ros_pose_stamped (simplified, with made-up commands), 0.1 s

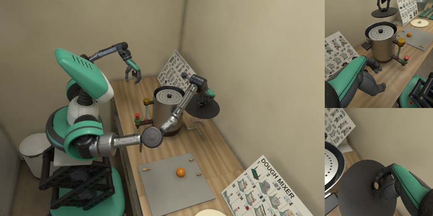R 694 -110 308, -1 2 -100, 90 43 0, 28, tips 15 24 124, 24 67 125, 6 67 126, -10 42 56, -22 42 51. L 377 252 268, -30 -31 -90, -90 41 15, 37, tips 15 -20 124, 24 -73 125, 6 -73 125, -10 -40 66, -22 -39 60. Base. Camera 166 -917 1034, 27 72 -64, 95 -30 6
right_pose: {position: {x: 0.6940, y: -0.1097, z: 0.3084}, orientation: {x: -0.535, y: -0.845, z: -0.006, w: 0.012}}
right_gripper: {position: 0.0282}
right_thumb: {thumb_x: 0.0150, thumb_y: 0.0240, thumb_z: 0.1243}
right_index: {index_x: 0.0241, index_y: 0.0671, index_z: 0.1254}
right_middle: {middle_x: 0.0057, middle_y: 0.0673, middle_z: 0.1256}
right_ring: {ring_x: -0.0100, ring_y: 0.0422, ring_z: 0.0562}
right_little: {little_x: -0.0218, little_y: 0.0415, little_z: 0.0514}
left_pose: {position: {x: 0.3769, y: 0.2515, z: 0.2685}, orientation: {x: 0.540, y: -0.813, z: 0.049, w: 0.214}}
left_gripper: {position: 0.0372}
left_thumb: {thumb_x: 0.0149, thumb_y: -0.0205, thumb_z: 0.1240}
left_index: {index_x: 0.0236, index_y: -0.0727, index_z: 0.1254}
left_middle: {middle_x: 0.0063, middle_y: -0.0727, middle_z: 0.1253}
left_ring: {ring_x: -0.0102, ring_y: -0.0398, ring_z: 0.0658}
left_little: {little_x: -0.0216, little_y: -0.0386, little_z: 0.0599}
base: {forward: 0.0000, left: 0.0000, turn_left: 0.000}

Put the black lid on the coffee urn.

right_pose: {position: {x: 0.6598, y: -0.0595, z: 0.3312}, orientation: {x: -0.491, y: -0.871, z: -0.005, w: 0.012}}
right_gripper: {position: 0.0137}
right_thumb: {thumb_x: 0.0162, thumb_y: 0.0425, thumb_z: 0.1196}
right_index: {index_x: 0.0228, index_y: 0.0583, index_z: 0.1233}
right_middle: {middle_x: 0.0055, middle_y: 0.0591, middle_z: 0.1228}
right_ring: {ring_x: -0.0105, ring_y: 0.0417, ring_z: 0.0567}
right_little: {little_x: -0.0214, little_y: 0.0411, little_z: 0.0518}
left_pose: {position: {x: 0.3766, y: 0.2515, z: 0.2687}, orientation: {x: 0.539, y: -0.813, z: 0.049, w: 0.214}}
left_gripper: {position: 0.0374}
left_thumb: {thumb_x: 0.0147, thumb_y: -0.0206, thumb_z: 0.1241}
left_middle: {middle_x: 0.0063, middle_y: -0.0728, middle_z: 0.1253}
left_ring: {ring_x: -0.0103, ring_y: -0.0405, ring_z: 0.0648}
left_little: {little_x: -0.0213, little_y: -0.0386, little_z: 0.0600}
base: {forward: 0.0000, left: -0.0001, turn_left: 0.000}
